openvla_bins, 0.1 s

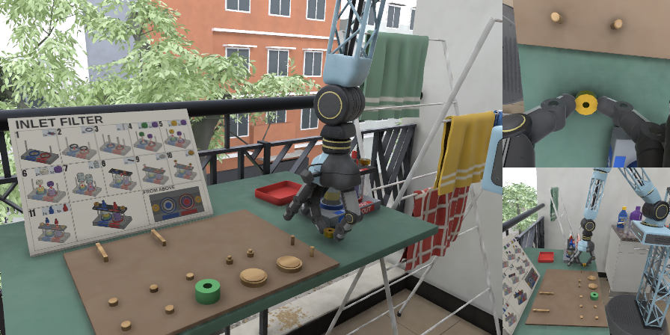R 180 136 837, -1 96 27, -61 -22 76, 23, tips 0 -24 175, 30 109 170, 0 22 178, -30 109 170. Base. Camera 386, 2 -96 -27

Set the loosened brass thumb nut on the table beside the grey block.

128 130 128 128 128 128 13 128 128 128 128 128 128 128 128 128 128 128 128 128 128 128
